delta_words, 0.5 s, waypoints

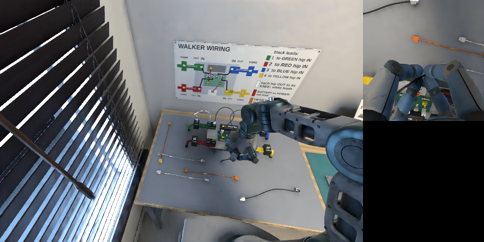R 237 649 378, 0 100 0, -76 0 65, 7, tips 0 -14 157, 14 0 158, 0 12 157, -14 0 158. Base. Camera 806, 0 75 66, 100 0 0

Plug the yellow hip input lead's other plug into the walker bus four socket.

R left 1 up 35 near 8 ccw 7 close 1t500501500i500500500m500500500r500500500 B500500500
